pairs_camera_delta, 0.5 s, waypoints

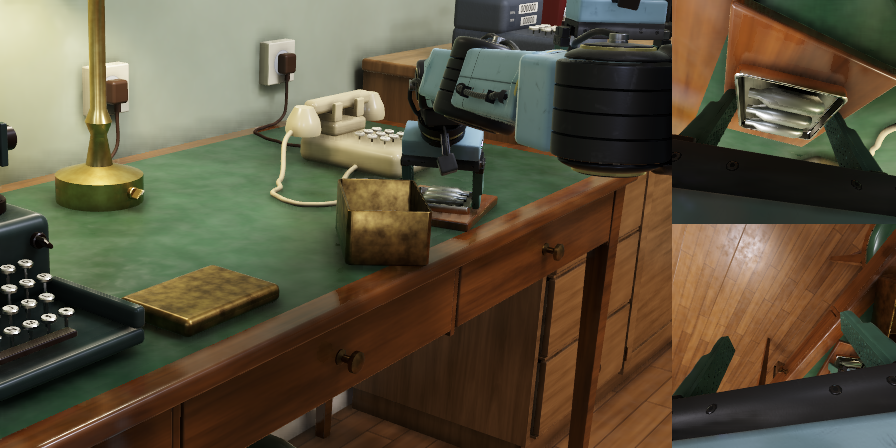R 336 -160 1396, -4 95 30, -99 1 -16, 110. L 160 -42 1680, 7 73 68, -97 -10 21, 90. Camera 479, 4 -95 -30

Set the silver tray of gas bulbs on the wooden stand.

R: position x=+0 y=-1 z=+0 rotation rx=-0.1 ry=+0.0 rz=+0.0 | L: position x=+0 y=-5 z=-4 rotation rx=-0.4 ry=+0.2 rz=-0.4 grip=+20
